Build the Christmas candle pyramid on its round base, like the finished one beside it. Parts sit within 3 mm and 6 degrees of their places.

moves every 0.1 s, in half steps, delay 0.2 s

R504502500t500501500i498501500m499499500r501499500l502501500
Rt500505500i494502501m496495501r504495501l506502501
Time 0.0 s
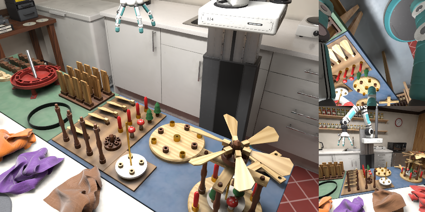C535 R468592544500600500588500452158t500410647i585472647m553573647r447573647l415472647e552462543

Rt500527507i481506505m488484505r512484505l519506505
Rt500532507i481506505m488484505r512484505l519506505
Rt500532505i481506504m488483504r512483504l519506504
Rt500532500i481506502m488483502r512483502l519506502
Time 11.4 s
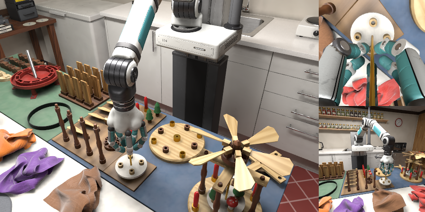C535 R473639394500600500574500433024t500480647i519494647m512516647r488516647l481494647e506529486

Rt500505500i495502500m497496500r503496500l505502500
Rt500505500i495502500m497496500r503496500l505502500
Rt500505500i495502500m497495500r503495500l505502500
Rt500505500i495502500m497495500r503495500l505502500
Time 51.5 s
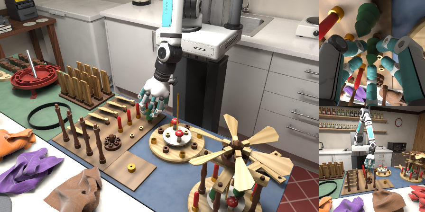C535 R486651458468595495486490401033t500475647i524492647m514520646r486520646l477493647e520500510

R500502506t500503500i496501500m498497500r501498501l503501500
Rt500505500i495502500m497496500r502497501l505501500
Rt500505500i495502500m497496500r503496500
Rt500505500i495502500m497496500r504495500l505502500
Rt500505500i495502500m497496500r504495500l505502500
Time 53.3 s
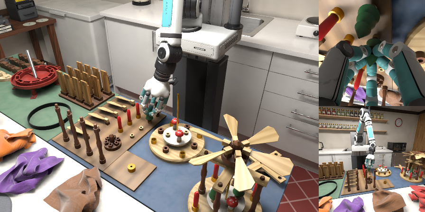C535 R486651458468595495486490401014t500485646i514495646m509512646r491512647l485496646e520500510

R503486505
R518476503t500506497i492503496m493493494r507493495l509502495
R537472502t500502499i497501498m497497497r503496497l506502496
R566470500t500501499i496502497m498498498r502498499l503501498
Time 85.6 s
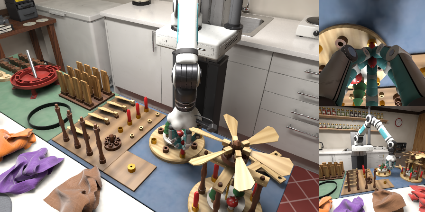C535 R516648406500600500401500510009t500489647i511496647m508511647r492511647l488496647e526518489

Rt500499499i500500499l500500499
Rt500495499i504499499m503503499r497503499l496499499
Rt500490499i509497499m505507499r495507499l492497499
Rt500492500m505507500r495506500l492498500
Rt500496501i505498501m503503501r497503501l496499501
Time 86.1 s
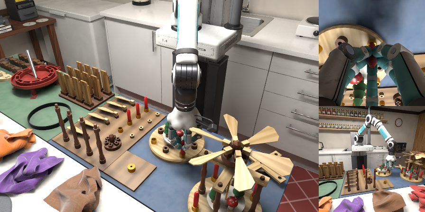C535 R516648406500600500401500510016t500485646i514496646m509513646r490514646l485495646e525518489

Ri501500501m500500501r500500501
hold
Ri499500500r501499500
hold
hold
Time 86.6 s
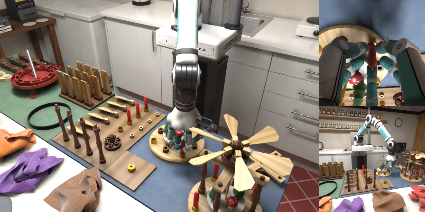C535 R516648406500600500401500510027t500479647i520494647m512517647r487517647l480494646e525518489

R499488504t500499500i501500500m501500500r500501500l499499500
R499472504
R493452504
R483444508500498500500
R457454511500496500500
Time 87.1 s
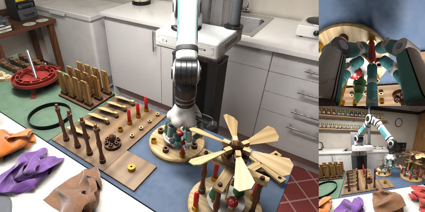C535 R515644406500600499401500510028t500478647i521493647m513517647r488518647l479493646e526517490

R433474516500494500500
R412492517500494500500
R403502518502494501500
R401504520502492501500
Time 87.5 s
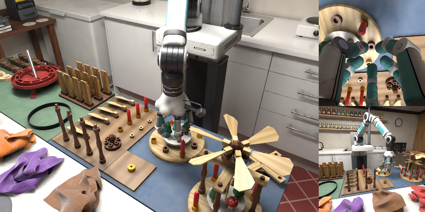C535 R502636408500600499400500506028t500478647i521493647m513517647r488518647l479493646e520512495

R402504522500492500500
R409504528499494502500
R419504537499494502500
R440504558500494500500
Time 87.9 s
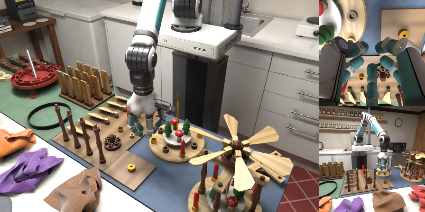C535 R480637412500600500400500501028t500478647i521493647m513517647r488518647l479493646e511514496

R460502580500494500500
R475502595499492502500
R482502601499492502500
R484504601500494500500
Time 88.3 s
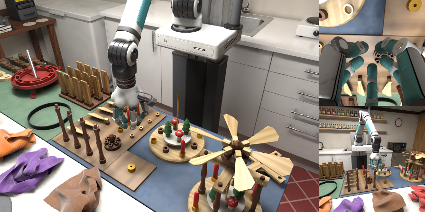C535 R470638428500600500400500496028t500478647i521493647m513517647r488518647l479493646e507508504

R484506599500494500500
R484510591502494501500
R488514578502494501500
R491516552
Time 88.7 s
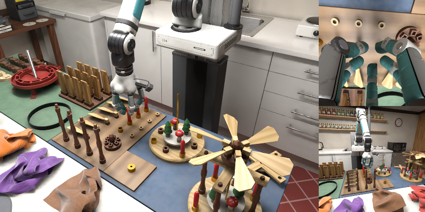C535 R467639448500600500400500491028t500478647i521493647m513517647r488518647l479493646e506501514

R497514526
R499510512
hold
hold
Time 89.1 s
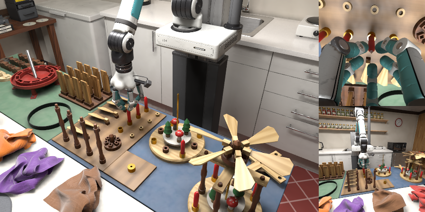C535 R466642455500600500401500489028t500478647i521493647m513517647r488518647l479493646e505500516

hold
R501512502
R501526502
R501536502
R499536502
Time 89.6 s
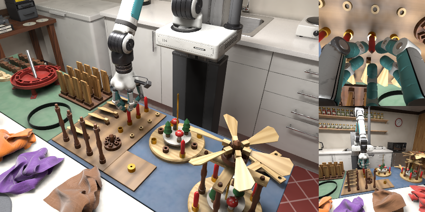C535 R466644455500600500401500489028t500478647i521493647m513517647r488518647l479493646e504502514

R501526502
R501516504
R501508504
hold
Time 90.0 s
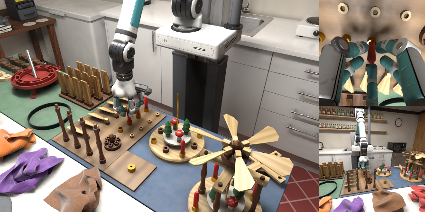C535 R466650455500600500401500489028t500478647i521493647m513517647r488518647l479493646e502504511

hold
hold
Rt500504500i496501500m498498500r502497500l503501500
Rt500506500i495501500m497496500r502496500l504502500
Rt500506500i495501500m497496500r503496500l505502500
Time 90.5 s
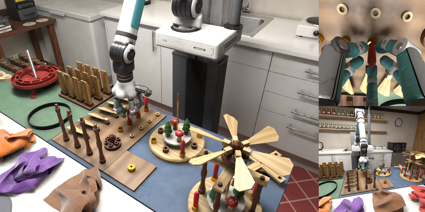C535 R466651455500600500401500489028t500478647i521493647m513517647r488518647l479493646e502505511

Rt500506500i495502500m497496500r503495500l505502500
Rt500506500i495502500m497496500r503496500l505502500
Rt500506500i494502500m497496500r503495500l505502500
Rt500506500i494502500m496496500r503495500l505502500
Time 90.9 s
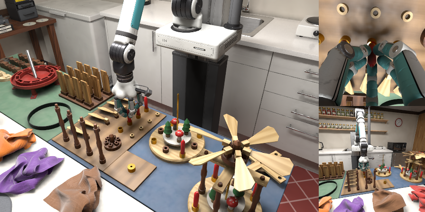C535 R466651455500600500401500489014t500486647i514495647m509512647r491513647l485495647e502505511

Rt500501499i498501499m499499499r500499499l506502499
Rt500507496i491503495m495493495r506492495l508502496
Rt500517489i478507485m487482485r514481485l520506486
Rt500525483i468510474m481473475r520473474l530509475
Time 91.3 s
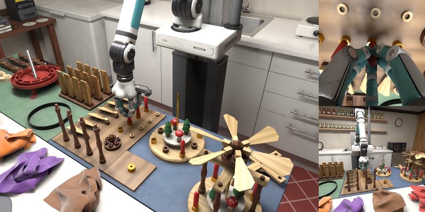C535 R466651455500600500401500489011t500488648i512496648m508511647r492512648l488496648e502505511

Rt500526481i466511471m480471472r520471471l532510472
Ri467510472m480472473r520471472l531510473
hold
hold
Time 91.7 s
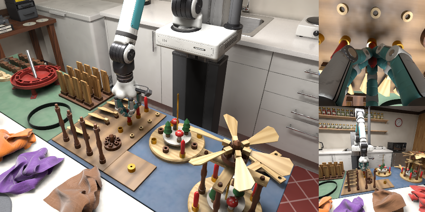C535 R466651455500600500401500489008t500490647i511497647m507510646r493511647l489497646e502505511

hold
R499492504
R501482504
R507472504
R519464507
R544470515
R571480522
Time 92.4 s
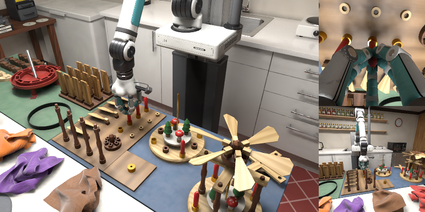C535 R467646455500600500401500489008t500490647i511497647m507510646r493511647l489497646e504501514

R588488525
R598492528
R601494531
R600494529
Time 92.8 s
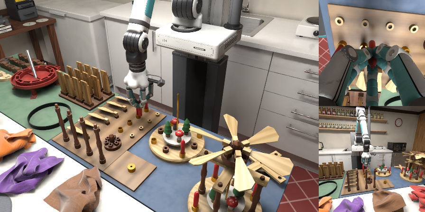C535 R482642460499600500401499489008t500490647i511497647m507510646r493511647l489497646e514496519

R597494517
R591494501
R581494471
R570494443
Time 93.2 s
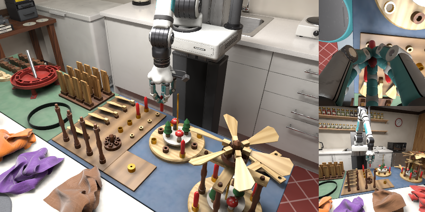C535 R501641464499600500401499489008t500490647i511497647m507510646r493511647l489497646e521493523

R565494427
R562494420
R561494418t500525482i468511471m481472473r519471472
R558496419
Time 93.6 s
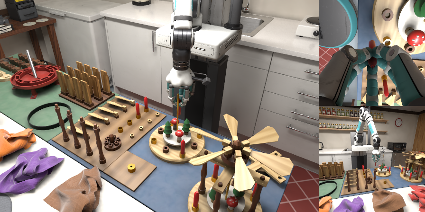C535 R519639451499600500401499489008t500490647i511497647m507510646r493511647l489497646e529495516

R551502431
R540512447
R523518471
R509518490
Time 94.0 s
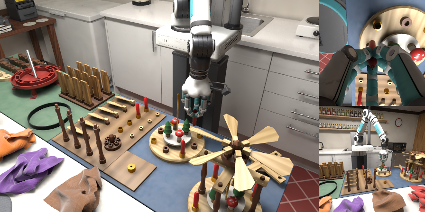C535 R531639434500600501401500489008t500490647i511497646m507510646r493511647l489497646e533501506

R504510501
hold
hold
hold
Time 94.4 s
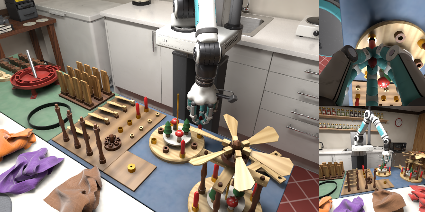C535 R533642431500600500401500489008t500490647i511497646m507510646r493511647l489497646e534503504

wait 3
R499502502
R501506502499500502500
R501508502
R501506504
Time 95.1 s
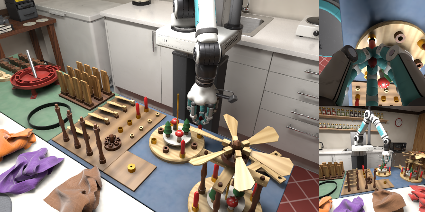C535 R533643431499600500401499489008t500490647i511497646m507510646r493511647l489497646e534503504

R501506504i468511472l530511473
R501506504
R501506504
R499506502
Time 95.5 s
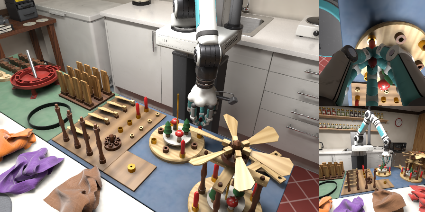C535 R533644431499600500401499489008t500490647i511497646m507510646r493511647l489497646e534504503

R499506502
R501508502
R501508504
R501508504
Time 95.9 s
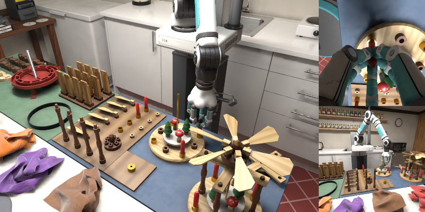C535 R533646431499600500401499489008t500490647i511497646m507510646r493511647l489497646e534505502

R499510504
R501510504
R501506502
hold
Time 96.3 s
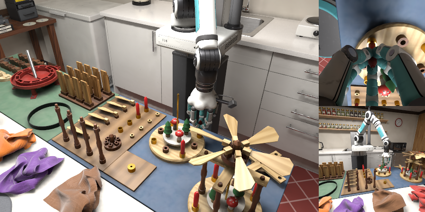C535 R533648431499600500401499489008t500490647i511497646m507510646r493511647l489497646e534506501

hold
Rt500519487i475509480m485477481r515477480l524509481
Rt500507497i491503495m495492495r506491495l509503495
Rt500499500i501500500m500501500r500500501l499500500
Rr500501500
R499502504t500500499m500500499r500500499
Rt500500499i500500499m500500499r500500498l500500499
Rt500497499i502499499m502502499r498502499l498499499
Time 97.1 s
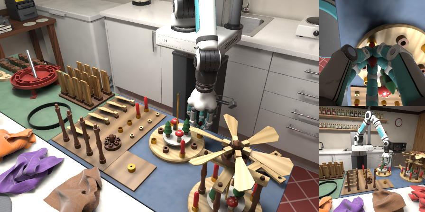C535 R533648431499600500401499489012t500488647i513496647m509512647r492513648l487496647e534506501

Rt500492499i506498499m504505499r496505499l494498499
Rt500490500i508497500m505507500r495506500l491497500
Rt500494500i506498500m503504501r497503500l494498501
Ri503499501m501501501
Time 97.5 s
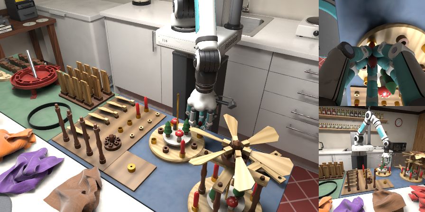C535 R533648431499600500401499489017t500485646i515495646m510514646r490514646l485496646e534506501

hold
hold
Rl501500500
hold
R501496504l500499500
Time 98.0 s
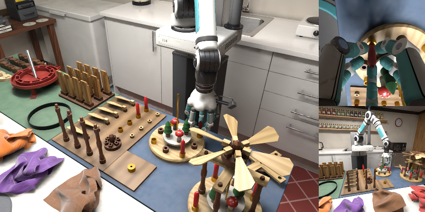C535 R533648431499600500401499489027t500479646i520493647m513517647r487518646l480494647e534506501

R501484504
R500470506l499500500
R496452513
R489444530
R477458558
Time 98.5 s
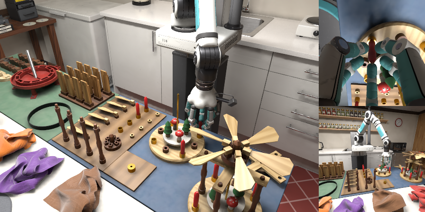C535 R533644431499600500401499489027t500479646i520493647m513517647r487518646l479493647e534502505

R466480582
R460496597
R456504604
R454506603
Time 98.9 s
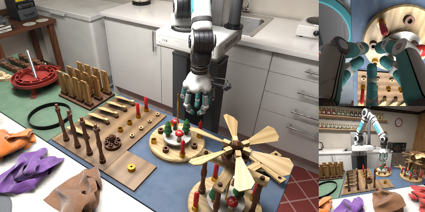C535 R528636442499600500401499489027t500479646i520493647m513517647r487518646l479493647e532496515

R452504596
R439504576
R422504548
R405506521
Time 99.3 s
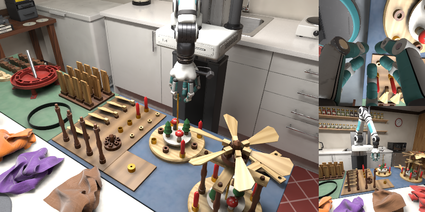C535 R517637465499600500401499489027t500479646i520493647m513517647r487518646l479493647e527490529

R394506501
R388504493500500500500
R388504493
R398510494
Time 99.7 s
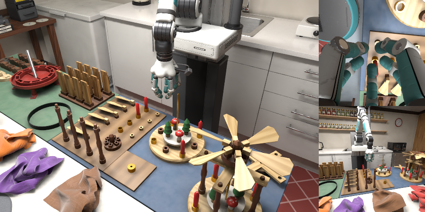C535 R496638468500600500401500489027t500479646i520493647m513517647r487518646l479493647e519491527

R416514495
R447516497
R473514501
R491508502
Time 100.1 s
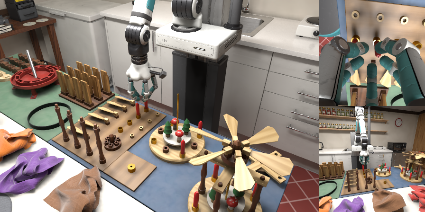C535 R475640467500600500401500489027t500479646i520493647m513517647r487518646l479493647e510495523

hold
hold
hold
R499514502
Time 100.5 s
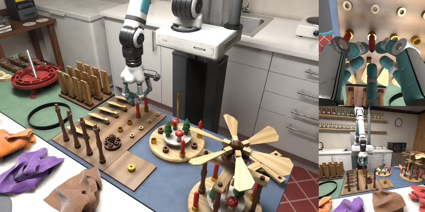C535 R473642467500600500401500489027t500479646i520493647m513517647r487518646l479493647e509495522

R501528502
R501536502
R501536502
R499528502
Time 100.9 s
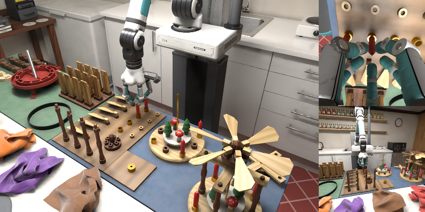C535 R474646466500600500401500489027t500479646i520493647m513517647r487518646l479493647e507498519

R501518504
hold
R501502504
hold
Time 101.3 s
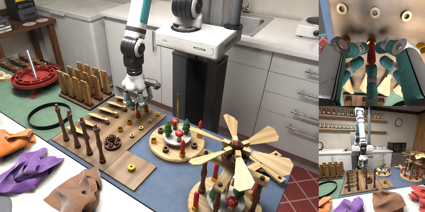C535 R474651466500600500401500489027t500479646i520493647m513517647r487518646l479493647e505500516

hold
Rt500503500i496501499m498497500r502498500l503501500
Rt500504500i495502499m497496500r502496500l505501500
Rt500504500i495502500m497496500r502496500
Rt500504500i496501500m497496500r503496500l505501500
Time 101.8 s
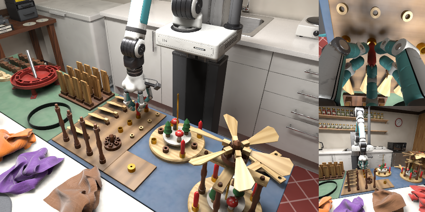C535 R474651466500600500401500489024t500480646i519494646m512516647r488517646l480494647e505500516

Rt500504500i496501500m497496500r503496500l505502500
Rt500504500i495501500m497496500r503496500l505502500
Rt500504500i495501500m497495500r503496500l505502500
Rt500504501i499500500m499499500l501500500
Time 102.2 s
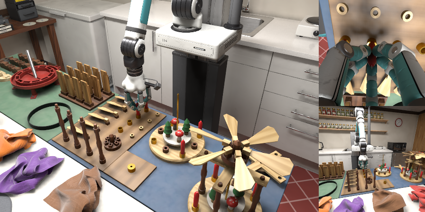C535 R474651466500600500401500489012t500486646i513496647m508511647r491512647l486495647e505500516

Rt500504497i492503495m495493495r505493495l509503495
Rt500513491i479507486m487482485r513483486l521507485
Rt500521484i469510475m481473474r519474475l531510474
Rt500523483i468511472m480473472r519473473l532511472
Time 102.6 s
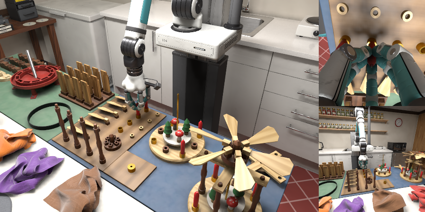C535 R474651466500600500401500489008t500487646i512496647m507510647r493510646l488496647e505500516

Rt500522484i469510473m480473473l532511473
Rl531511474
Rt500521485i469510474
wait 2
R501492502
R502482501
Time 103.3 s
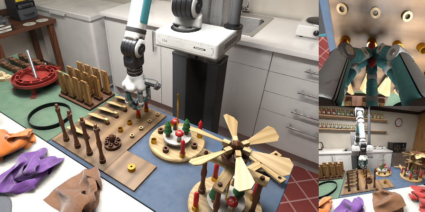C535 R474651466500600500401500489007t500488645i511497646m507509646r493510646l489496646e505500516

R504470495500504500500
R507462481500510500500
R519466454500520500500
R531476428500530500500
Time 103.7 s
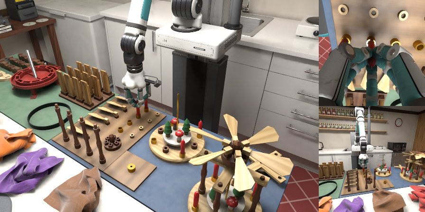C535 R474645464500600500400500493007t500488645i511497646m507509646r493509646l489496646e508497519

R538484409500538500500
R541486401500544500500
R543488400498544499500
R542490404498542499500
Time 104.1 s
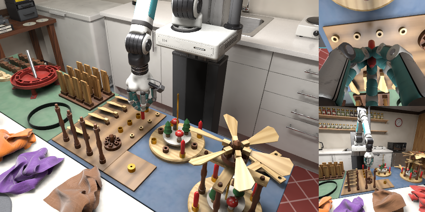C535 R482641445499600501402499520007t500488645i511497646m507509646r493509646l489496646e512500512

R536498417498538499500
R527506433498532501500
R517514461498520501500
R508516486
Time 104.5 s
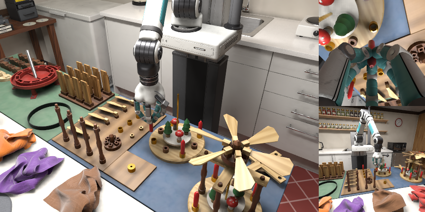C535 R490640426499600500412499547007t500488645i511497646m507509646r493509646l489496646e515506502

R502512499
hold
hold
hold
